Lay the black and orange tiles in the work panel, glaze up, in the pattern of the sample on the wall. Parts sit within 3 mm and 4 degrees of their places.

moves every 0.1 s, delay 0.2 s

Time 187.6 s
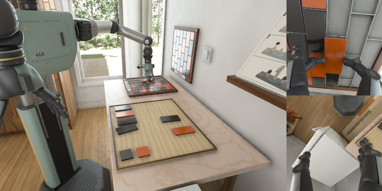C526 R435561333500600500552500585126t500425645i523574647m500574647r477574647e363470325 L512625576500600497477503597042t500531630i523409639m500471631r477401633e447520579

L499508500
L499505500
L499503500i500496497r500497497
L499503499
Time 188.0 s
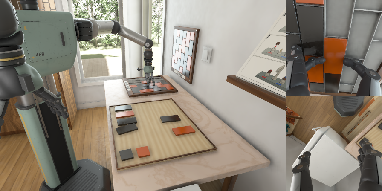C526 R435561333500600500552500585126t500425645i523574647m500574647r477574647e363470325 L513629576500600496476504597042t500531630i523408638m500471631r477401633e449520578

Li500496497
hold
hold
Li500497497
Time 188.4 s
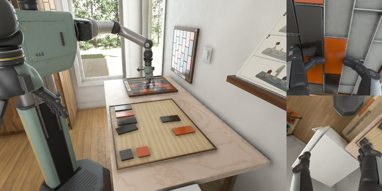C526 R435561333500600500552500585126t500425645i523574647m500574647r477574647e363470325 L512629577500600495476504597042t500531629i523405636m500471631r477402633e449521578

Lt500492497i500499499m500514495r500497498
Lt500497499m500505499r500499499
L499500499t500501500i500500501m500499500r500501500
Lr500501501
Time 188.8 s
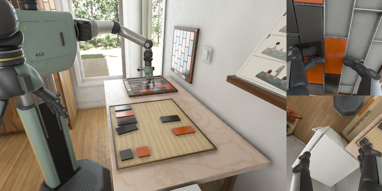C526 R435561333500600500552500585126t500425645i523574647m500574647r477574647e363470325 L512629577500600496476504597042t500531630i523405635m500471631r477401632e449521578

Lt500501500m500498500r500502502
Lt500502500r500502502
Lt500503500i500501501m500496501r500501500
Lt500503500r500501500
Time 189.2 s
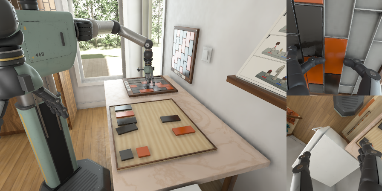C526 R435561333500600500552500585126t500425645i523574647m500574647r477574647e363470325 L513629576500600496476504597043t500531629i523404635m500471631r477402633e449521578

Lm500496501r500501501
Lt500501500i500503502m500496501r500499500
L499499499i500504503m500496501r500502502e501504500
L499493499r500499500
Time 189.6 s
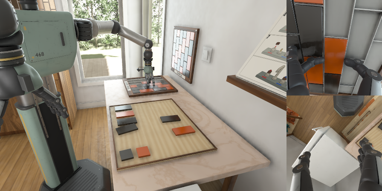C526 R435561333500600500552500585126t500425645i523574647m500574647r477574647e363470325 L512629576500600496476504597047t500534629i523404635m500469631r477402633e449521578

L499487498i500503502m500497501r500499499
L497481492i500498499m500501500r500497497
L496477484501500500500i500493495m500502499r500496497
L494482470t500499500i500492494m500503499r500496497
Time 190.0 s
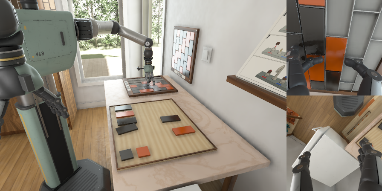C526 R435561333500600500552500585126t500425645i523574647m500574647r477574647e363470324 L512625575500600497477503597051t500534629i523407637m500466632r477402633e447521579

L493490456i500494495r500497497
L492497450501500500500i500496496
L491499447r500499499e508504496
L489500447i500498498
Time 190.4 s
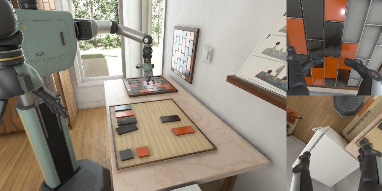C526 R434561333500600500552500585126t500425645i523574647m500574647r477574647e363470325 L510620558500600498477502597048t500533629i523399631m500468631r477400632e446520579

L487499447500500500500i500496496r500497498
L484500448i500496496r500496496
L484500448r500498498
L483500449500500500500r500498498
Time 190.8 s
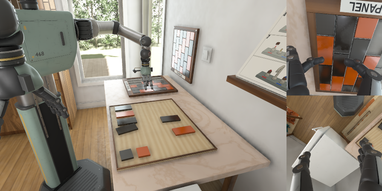C526 R435561333500600500552500585126t500425645i523574647m500574647r477574647e363470325 L505621535500600499476501597047t500533629i523400632m500468631r477399631e452521577

L480499448
L478499450
L477500452500500500500
L474502452
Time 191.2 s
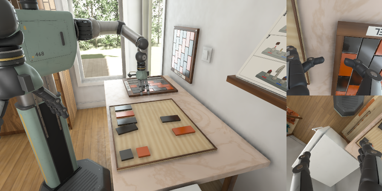C526 R435561333500600500552500585126t500425645i523574647m500574647r477574647e363470325 L497621513500600500476501597047t500533629i523401632m500468631r477398629e463522571

L472505452501500500500
L472507453e542504463
L470510454e542503457
L472510457e537508454
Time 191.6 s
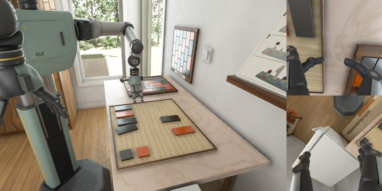C526 R435561333500600500552500585126t500425645i523574647m500574647r477574647e363470325 L486623492500600501477499597047t500533629i523401632m500468631r477397629e479524558

L471510461e532512453
L475508468e525510457
L482505476
L489503486
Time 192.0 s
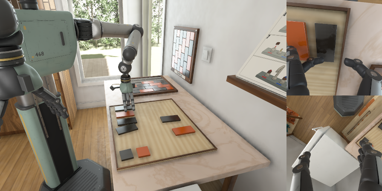C526 R435561333500600500552500585126t500425645i523574647m500574647r477574647e363470324 L475627476500600501476499597047t500533629i523401632m500468631r477397629e493527539

L494500494
L498499499
hold
L500500500
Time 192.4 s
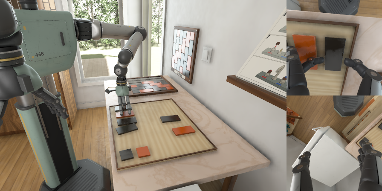C526 R434561333500600500552500585126t500425645i523574647m500574647r477574647e362470325 L472628472500600501476499597047t500533629i523401632m500468631r477397629e496529533

hold
hold
hold
hold
L499499502
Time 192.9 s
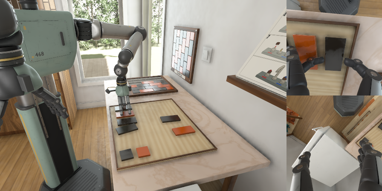C526 R435561333500600500552500585126t500425645i523574647m500574647r477574647e363470325 L472628472500600501476499597047t500533629i523401632m500468631r477397629e496529533

hold
L500500501
hold
hold
L499502500t500503502m500497503
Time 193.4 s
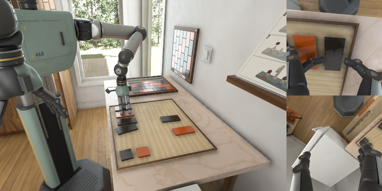C526 R434561333500600500552500585126t500425645i523574647m500574647r477574647e363470325 L472628472500600501476499597047t500533629i523401632m500468631r477397629e496529534

L499506500
L499506500
L499505500t500501501i500498498
L499503501500499500500i500498498
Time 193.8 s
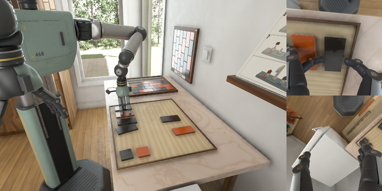C526 R434561333500600500552500585126t500425645i523574647m500574647r477574647e363470325 L472630472500600501476499597052t500535631i523401632m500466633r477397629e496530533

L499502501i500497498
L499502501t500501501
Li500497497
Li500498497
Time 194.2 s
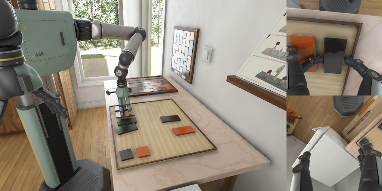C526 R434561333500600500552500585126t500425645i523574647m500574647r477574647e363470324 L472631472500600500476500597053t500536632i523398630m500465634r477397629e495530534

Li500500499
Lt500499498i500501501m500502498
Lt500495497m500506497
Lt500492497m500509497
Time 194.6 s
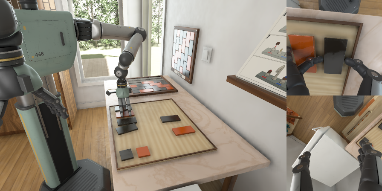C526 R434561333500600500552500585126t500425645i523574647m500574647r477574647e363470324 L472631472500600501476499597053t500535632i523397628m500465634r477397629e496530533

Lt500501501m500501500
Lt500499501i500503503m500504500r500503502
Lt500495499i500506505m500510497r500506505
Lt500490497i500506505m500516494r500506505
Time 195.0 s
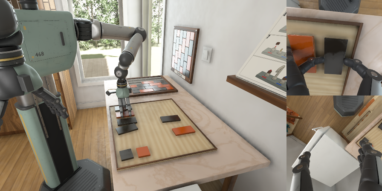C526 R435561333500600500552500585126t500425645i523574647m500574647r477574647e363470325 L472631472500600501476499597046t500533630i523397628m500469632r477397628e496530533

Li500506505r500506505
Lt500492496i500506505m500510496r500506505
Lt500494497i500506505m500507497r500506505
L499500501i500506505r500506505
